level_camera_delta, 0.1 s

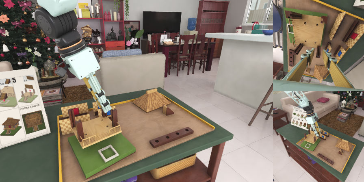R -142 298 573, 27 94 21, -59 -1 81, 40. Base. Camera 435, 0 39 92, 100 1 0

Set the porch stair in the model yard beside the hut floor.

R500475500500500500515 B500500500
